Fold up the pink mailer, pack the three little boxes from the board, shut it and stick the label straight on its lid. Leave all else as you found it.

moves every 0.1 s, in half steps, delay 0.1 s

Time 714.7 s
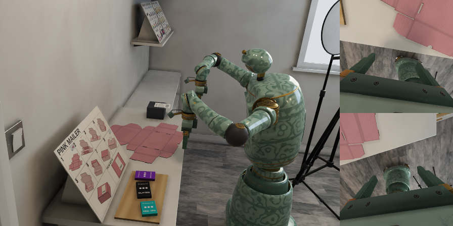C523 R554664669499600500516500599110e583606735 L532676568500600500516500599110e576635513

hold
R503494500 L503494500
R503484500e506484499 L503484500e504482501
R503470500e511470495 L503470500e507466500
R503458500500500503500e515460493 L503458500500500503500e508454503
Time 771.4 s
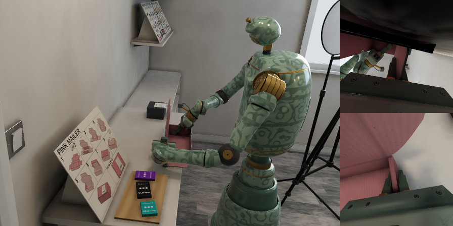C523 R518693630437577506509500600014e592654688 L507684586509522597400499510003e571659516

R496490505503500517500
R496494505501500513500
R498496503501500508497
R498498503501500506495
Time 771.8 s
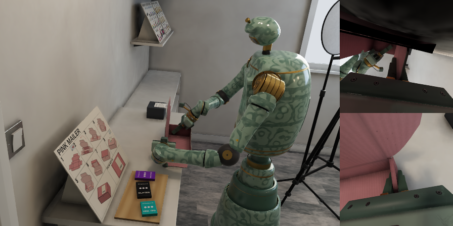C523 R518692631432573507509500600009e593654688 L508684586510521597400500510003e571659516

hold
R498498503502500507500 L501504498500502500523
R498502503508500506500
R498504503514500505500 L502502497500500500528
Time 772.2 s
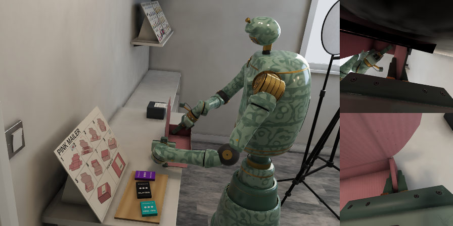C523 R517692631431572508510498600009e594654688 L508685586510522597401500510026e571659516

R499506502512500501500 L501476496
L499452494502500501497
L497430498501500498500
L498416503501500498496
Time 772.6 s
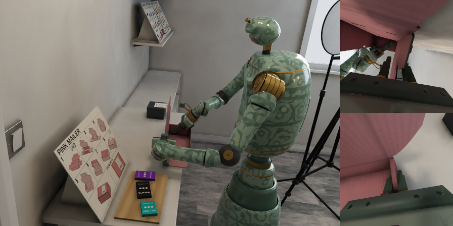C523 R517692631431572509509496600009e593654687 L508678585510521597401499510028e572658514

L496412505501500498500
L496410505
L498412506501500498500e485484484
L498412506501500498495e482484487
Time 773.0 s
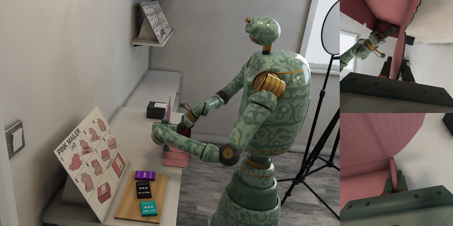C523 R517692631432572509509496600009e593654687 L507659587510521597400501510025e569655508

L496410505501498498500e478478486
L496416505501498498490e475476487
L499448504501500498500
L499482502501500498490
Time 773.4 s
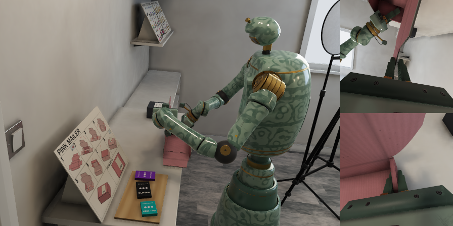C523 R517692631431572509509496600009e593654687 L507640588509521597400502509010e564650504

hold
L503500500502500507500
R500506503509502501500 L516502499505500544500
L527504497507498582500e560546516
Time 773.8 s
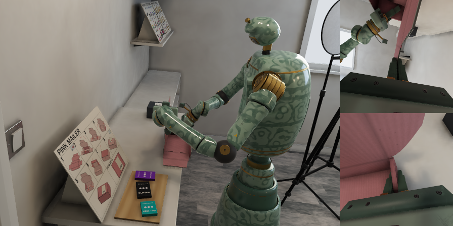C523 R517692631432572509509496600009e593654687 L507640588508521597401496509002e564650504

L532510496509498600500e576558531
L532516496511498604500e581560545
L527522497511498607500e584558558
L522526496511500607500e578550569
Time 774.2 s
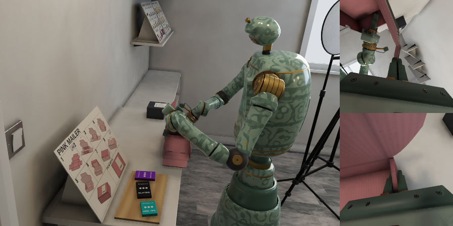C523 R517692631432573509509496599009e593655687 L515644587493515599435424507002e583663512

L518532499511500607500e569538575
L513534499509500606500e555528577
L504534501509498606500e536518576
L499536502509498606500e515512571
